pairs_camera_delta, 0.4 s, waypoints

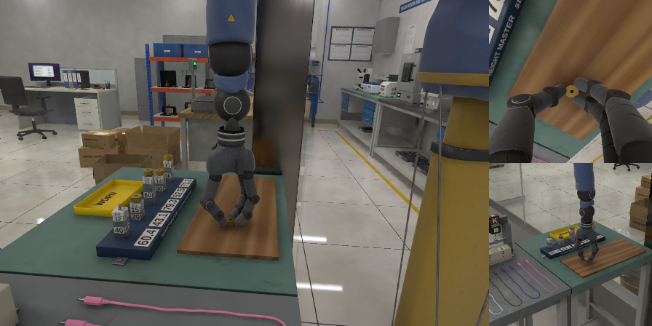R -35 126 707, -3 95 30, 89 -11 45, 12, tips 0 -19 176, 15 16 178, -15 16 178. Base. Camera 373, 3 -95 -31

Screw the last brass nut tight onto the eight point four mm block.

position x=-28 y=-33 z=-21 rotation rx=+0.6 ry=-17.6 rz=-5.7 grip=-12 thumb thumb_x=+0 thumb_y=+11 thumb_z=-4 index index_x=+0 index_y=-8 index_z=-3 middle middle_x=+0 middle_y=-8 middle_z=-3 | base forward=+0 left=+0 turn_left=+0.0
